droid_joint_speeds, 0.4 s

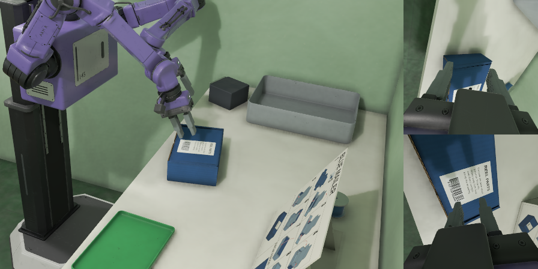R joints 152 2 26 114 -37 -26 -40, 515 -78 893, 39 11 -91, 89 22 41, 31. L joints 114 34 77 132 41 109 -11, 419 89 920, 51 15 -85, 81 24 53, 62. Torso joints 648. Base. Camera 1028 -1306 1670, -30 81 -51, 92 39 7

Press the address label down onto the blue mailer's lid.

[0.10, 0.48, -0.20, -0.13, 0.34, -0.59, -0.08, 0.34, 0.00, 0.02, 0.00, 0.01, 0.00, 0.00, 0.00, 0.34, 0.000, 0.000, 0.000, 0.000]
